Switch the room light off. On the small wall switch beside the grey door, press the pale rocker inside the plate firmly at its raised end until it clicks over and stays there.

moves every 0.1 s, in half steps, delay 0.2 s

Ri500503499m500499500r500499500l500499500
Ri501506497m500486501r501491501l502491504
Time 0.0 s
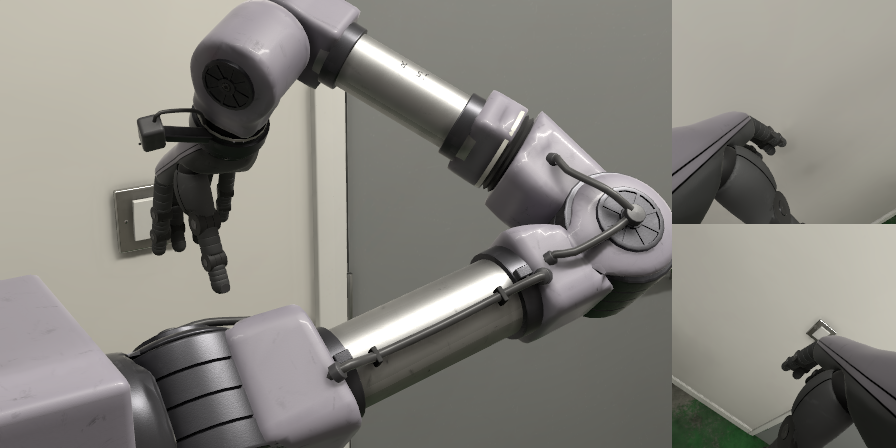C519 R465584469500600500449500586096t515488623i526605624m505606625r484606622l460602603e550570439 L266584435500600500551500414096t515512623i526395624m505394625r484394622l460398603e316526344

Rr501486503l502489505
Ri501506498m500488502r501486502l502489504
Rm500486499r501486501l502489503
Ri501506497m500486499r501486500l502489503
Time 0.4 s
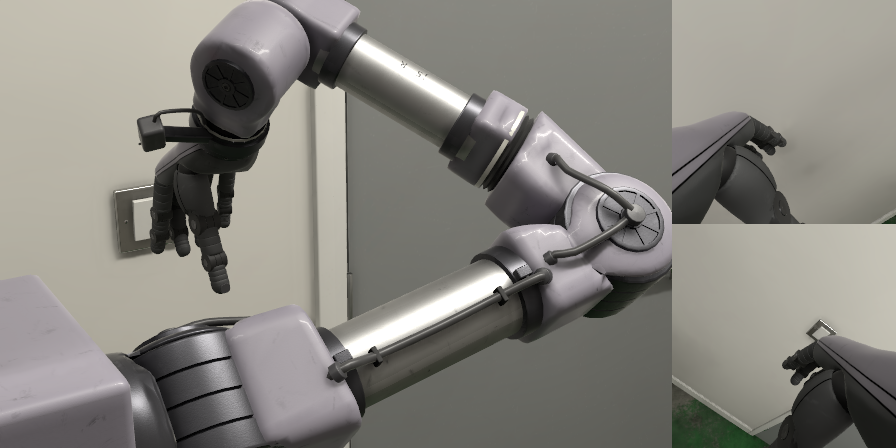C519 R465584469500600500449500586096t515488623i526611622m505592627r485592624l463590608e550570439 L266584435500600500551500414096t515512623i526395624m505394625r484394622l460398603e316526344

Ri501507496m500486498r501486500l502488502
Ri501509495m500487497r501487499l502488501
Ri501510494m500487496r501487498l502488501
Ri501510494m500487496r501487497l502488500
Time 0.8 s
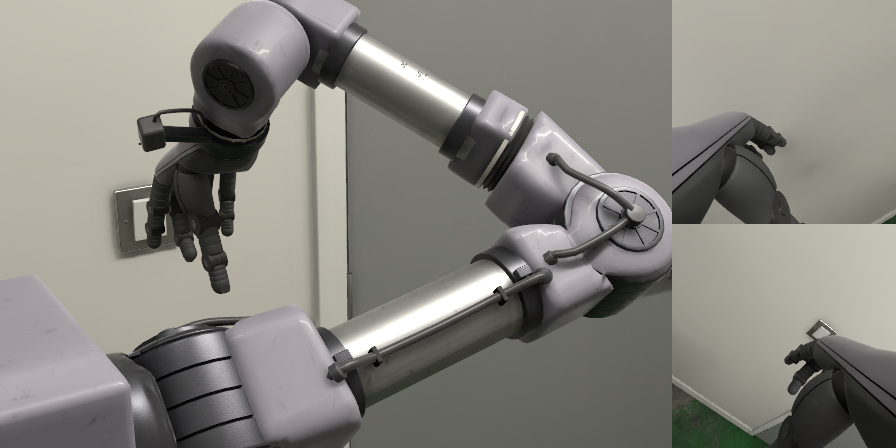C519 R465584469500600500449500586094t515488623i527620617m505574624r487575624l466575611e550570439 L266584435500600500551500414096t515512623i526395624m505394625r484394622l460398603e316526344

Ri501509493m500488495r501487497l502489499
Ri501508494m500488495r501488496l502489499
Rm500489494r501488495l502489498
Ri501505496m500489493r501488495l502489497
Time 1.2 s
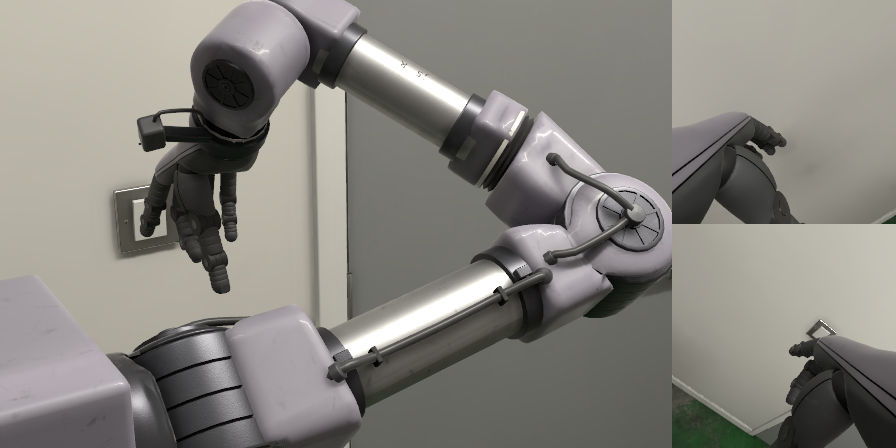C519 R465584469500600500449500586091t515488623i529629611m505558618r488559619l469561610e550570439 L266584435500600500551500414096t515512623i526395624m505394625r484394622l460398603e316526344

R495506518501500502500i501505496m500490493r501489494l502489497
R489514547503502505500i500503497m500490492r501489493l502489496
R483522576507504507500i500501499m500491492r501490493l502490495
R479528595510506510500m500492492r501490492l502490495e476556546
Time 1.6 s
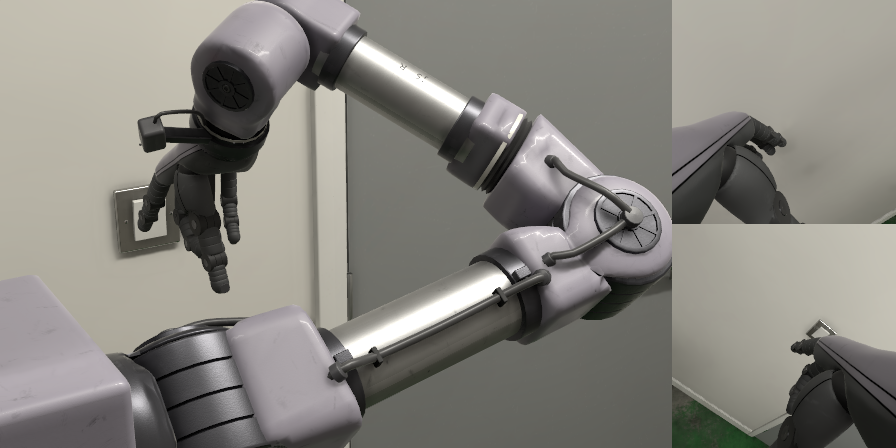C519 R464586475498600501450498587086t515488623i529633608m505545609r489544611l472547606e549573442 L266584435500600500551500414096t515512623i526395624m505394625r484394622l460398603e316526344

R477532602512508514500i500503498m500492491r501491492l502490494e479554539
R475536603512508514500m500493491r501491491l502491494e487540524
R481540604512506514500i500501499m500493491r501492491l502491493e488536518
R482542606515506514500i500499501m500494491r500493491l502492493e480554524
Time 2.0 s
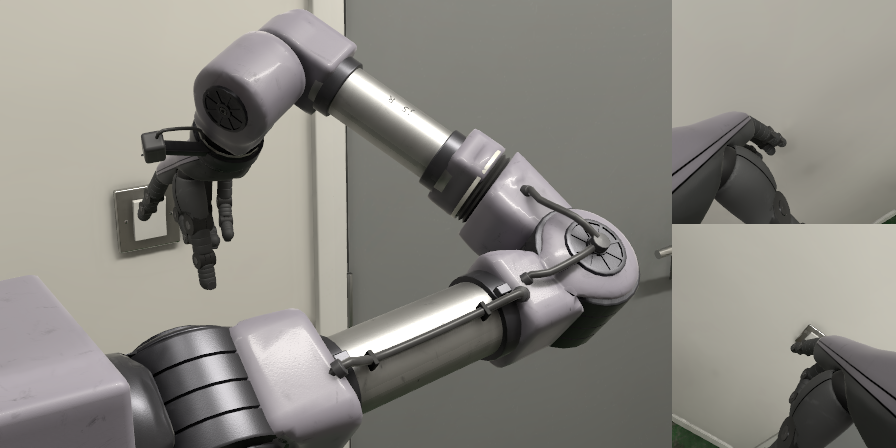C519 R459593497489599509455487588082t515488623i529634607m505536597r490533601l474535598e545582449 L266583435500600500551500414096t515512623i526395624m505394625r484394622l460398603e316526344

R481544604516506516500m500495490r500493490l501494494e477568526
R480546603516508516500m500495490r500494490l501496495e471574525
R481546602517508517500m500497491r500495491l500498496e469574519
R480548603520508518500m500499493r500498493l500499497
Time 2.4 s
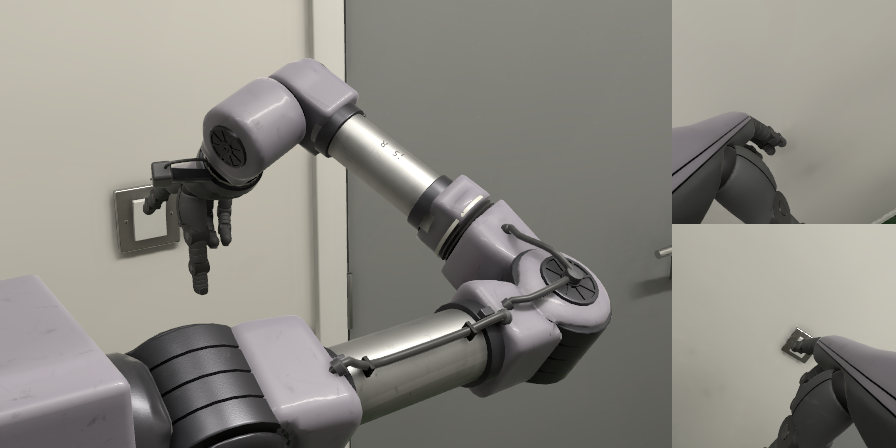C519 R454602518479596519461474588078t515488623i529633608m505529585r491524589l476527591e540595454 L266583435500600500551500414096t515512623i526395624m505394625r484394622l460398603e316526344

R482548596521508519500i500500499m500500495r500499495l500499497
R483548593521510519500m500501496r500500496l500499497
R484546585518510519500i500501499m500502496r500501496l500499496
R484540570516508516500i500504497r500501496
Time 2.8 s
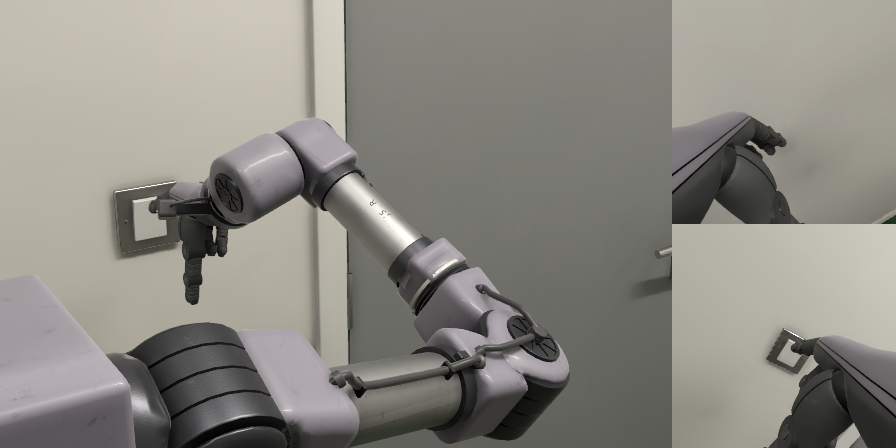C519 R450612538468589532471458586077t515488623i529630610m505529578r491523582l476526587e533611457 L266584435500600500551500414096t515512623i526395624m505394625r484394622l460398603e316526344

R484532558513506511500m500502497r500501496l500499496
R482520544509504506500i500502498m500502497r500501496l500499496
R483510534505502504500i500499501m500502497r500501496
R484504526m500502497r500501496l500500497
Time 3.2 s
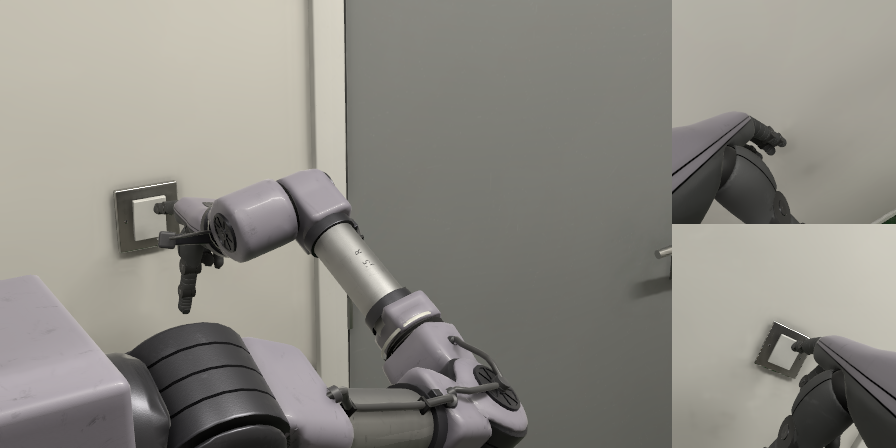C519 R447617550463584540476450583080t515488623i529634608m505532574r490524577l476525582e524622459 L266584435500600500551500414096t515512623i526395624m505394625r484394622l460398603e316526344

R489500520m500502497r500502497l500500497
R492500516i500501499m500502497r500502497l500500497
R492500513500500500500i500503497m500502497r500502497l500500497
Rm500502497r500502496l500500497
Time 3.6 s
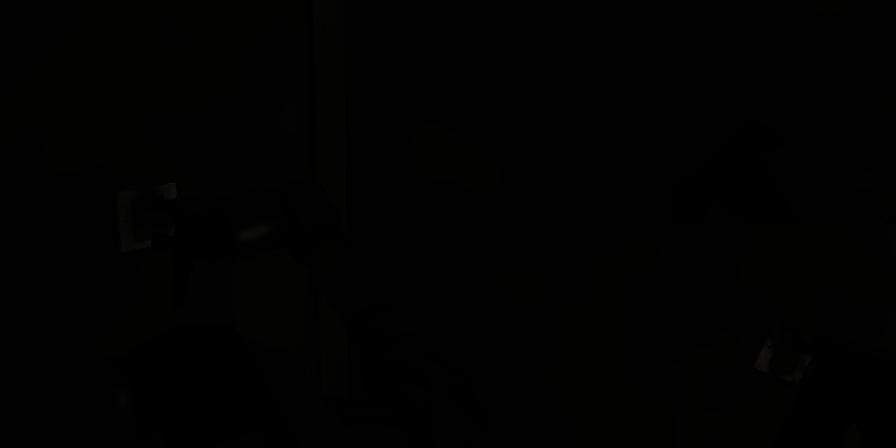C519 R445617553462583541478448583080t515488623i529631610m505534570r490526572l476525578e519625461 L266584435500600500551500414096t515512623i526395624m505394625r484394622l460398603e316526344

Rm500502497l500500497
Rm500503497r500502497l500500497
Rt500502501i500500499m500502501r500502500l500501500
R504500492t500506501i496462516m500516540r499521539l495524530
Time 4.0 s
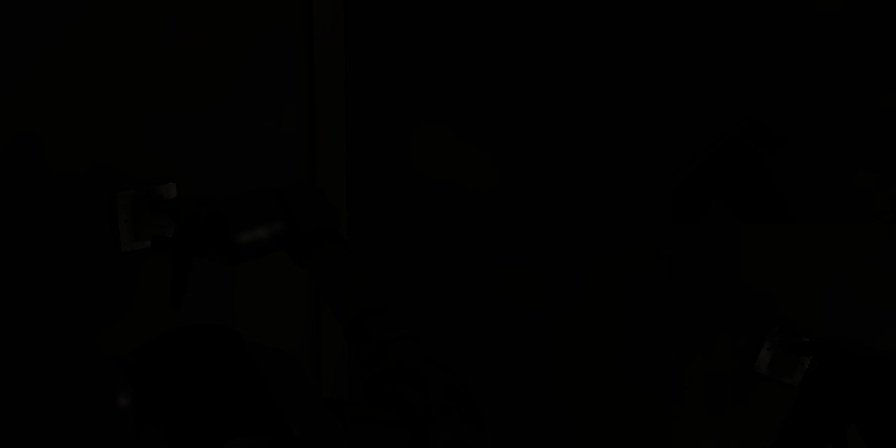C519 R445617553462582542478447582081t515488623i529630610m505537567r490528569l476525575e519626461 L266584435500600500551500414096t515512623i526395624m505394625r484394622l460398603e316526344

R518500470t500502501i496466516m500565559r495572554l486568533
R530496442493498493500t500498499i497476511m500566550r494574546l486570523
R537486420491496487500i500501500m500548519r495557515l490549501
R533478415487496482500i501507498m500520499l496517495
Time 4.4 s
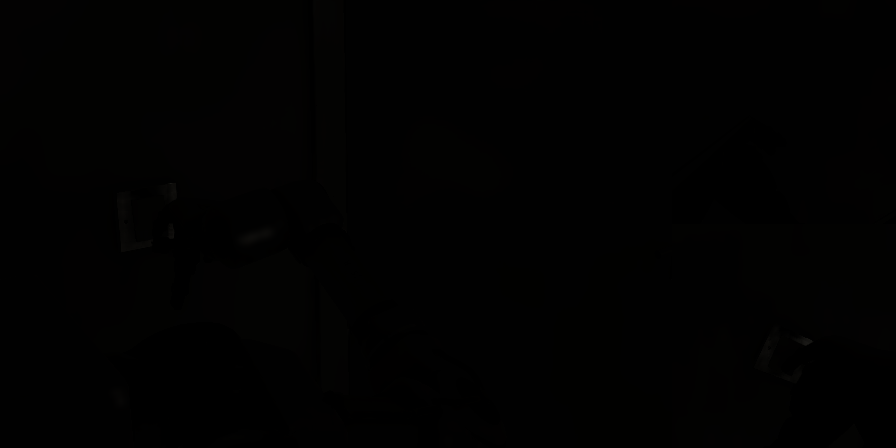C519 R448617548463584541477449583086t515491624i525598626m505586626r486585624l465581610e527621458 L265584435500600500551500414096t515512623i526395624m505394625r484394622l460398603e316526344

R525476418485498482500m500508499r499507498l499506497
R515484438487498485500t500499500l499505497
R506492471493498493500
hold
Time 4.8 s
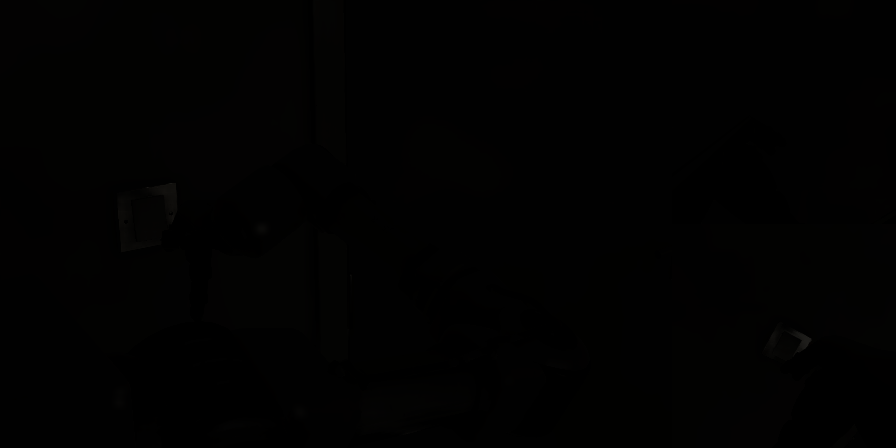C519 R454613531473591533470460587096t515488623i526602626m505606625r484606622l461598605e540602453 L266584435500600500551500414096t515512623i526395624m505394625r484394622l460398603e316526344

hold
hold
hold
hold
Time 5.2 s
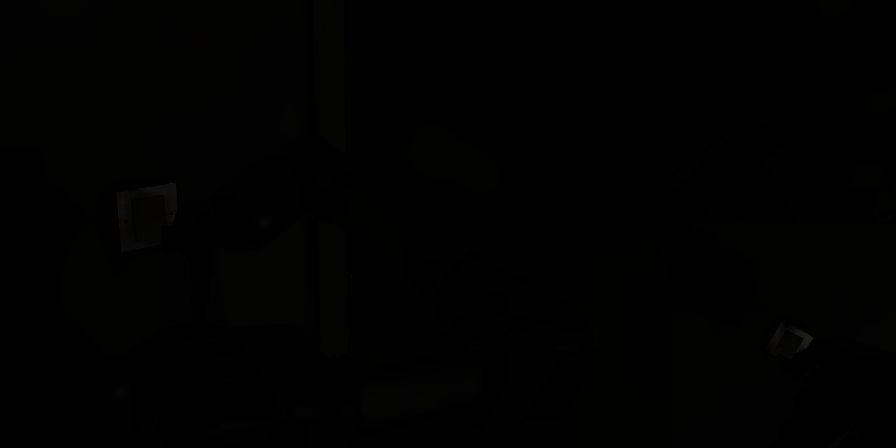C519 R454613531473591532469461587096t515488623i526602626m505606625r484607621l461598605e541601452 L266584435500600500551500414096t515512623i526395624m505394625r484394622l460398603e316526344

hold
hold
hold
hold
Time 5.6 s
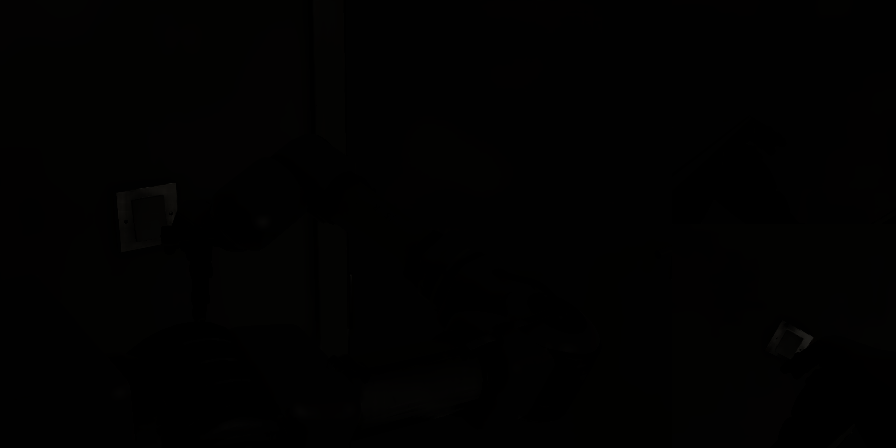C519 R454613531473591532469461587096t515488623i526602626m505606625r484607621l461598605e541601453 L266584435500600500551500414096t515512623i526395624m505394625r484394622l460398603e316526344

hold
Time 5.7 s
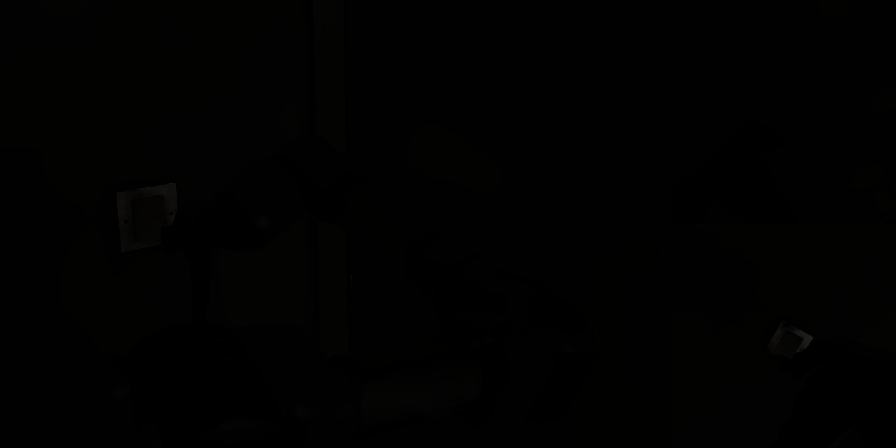C519 R454613531473591532469461587096t515488623i526602626m505606625r484607621l461598605e541601453 L266584435500600500551500414096t515512623i526395624m505394625r484394622l460398603e316526344

hold
hold
hold
hold
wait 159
done
